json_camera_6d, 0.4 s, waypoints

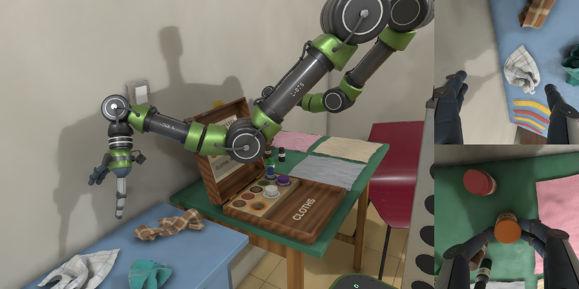R 242 -8 1490, 10 93 35, 62 -33 71, 35, tips 0 -27 145, 12 26 146, -12 26 147. L -302 141 819, -39 86 32, 64 50 -58, 126, tips 0 75 145, 12 -74 147, -12 -74 147. Base. Camera 1357, -10 -93 -34
{"right": {"position": [0.242, -0.008, 1.490], "rotation": [-0.780, -0.145, 0.609, 0.618, -0.329, 0.714], "gripper": 0.035, "thumb": [0.000, -0.027, 0.145], "index": [0.012, 0.026, 0.146], "middle": [-0.012, 0.026, 0.147]}, "left": {"position": [-0.302, 0.141, 0.819], "rotation": [0.656, 0.023, 0.754, 0.645, 0.502, -0.576], "gripper": 0.126, "thumb": [0.000, 0.075, 0.145], "index": [0.012, -0.074, 0.147], "middle": [-0.012, -0.074, 0.147]}, "base": [0.000, 0.000, 0.000]}

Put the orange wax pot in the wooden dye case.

{"right": {"position": [0.243, -0.055, 1.456], "rotation": [-0.780, -0.146, 0.609, 0.619, -0.328, 0.714], "gripper": 0.021, "thumb": [0.000, -0.016, 0.142], "index": [0.012, 0.017, 0.144], "middle": [-0.012, 0.017, 0.145]}, "left": {"position": [-0.302, 0.141, 0.819], "rotation": [0.656, 0.023, 0.754, 0.644, 0.503, -0.576], "gripper": 0.126, "thumb": [0.000, 0.075, 0.145], "index": [0.012, -0.074, 0.147], "middle": [-0.012, -0.074, 0.147]}, "base": [0.000, 0.000, 0.000]}
